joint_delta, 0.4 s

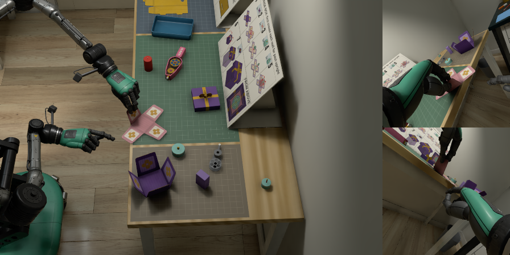R joints 64 11 -105 101 -20 -103 107, 462 59 735, 58 -7 -81, 80 -12 58, 0, tips 33 78 95, 29 110 121, 5 40 64, -10 38 59, -22 38 55. L joints 103 62 -110 105 97 -10 -13, 586 131 853, 30 -30 -91, -62 66 -42, 0, tips 16 -41 124, 24 -53 125, 7 -51 125, -10 -43 56, -22 -42 51. Torso joints 184. Base. Camera 719 -888 2154, 4 58 -81, 100 -6 1

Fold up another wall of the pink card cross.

Rt500500501i500499500m500500499r500500500l500500500 L350483696402808341088501t499484494i498508497m499508495r500500500l500500500 B500500500
